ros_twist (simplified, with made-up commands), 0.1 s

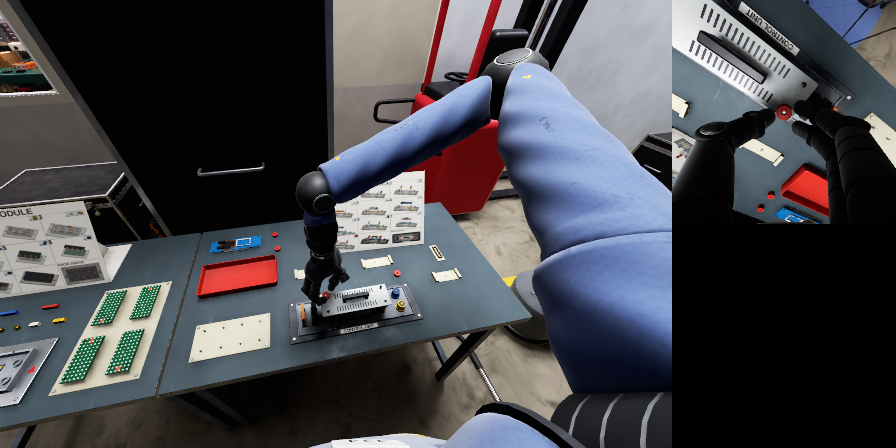R 544 -71 118, 0 -1 -100, -51 86 -1, 22, tips 0 -23 176, 15 21 178, -15 21 178. Base. Head -12 43. Camera 138 -22 777, 71 -14 -68, -20 -98 0

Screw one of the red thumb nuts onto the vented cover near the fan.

twist: {linear: {x: 0.009, y: -0.013, z: -0.016}, angular: {x: 0.10, y: -0.01, z: 0.01}}
gripper: {position: 0.022}
thumb: {thumb_x: 0.000, thumb_y: 0.000, thumb_z: 0.000}
index: {index_x: 0.000, index_y: 0.000, index_z: 0.000}
middle: {middle_x: 0.000, middle_y: 0.000, middle_z: 0.000}
cmd_vel: {linear: {x: 0.000, y: 0.000}, angular: {z: 0.00}}
head: {pan: 0.00, tilt: 0.00}
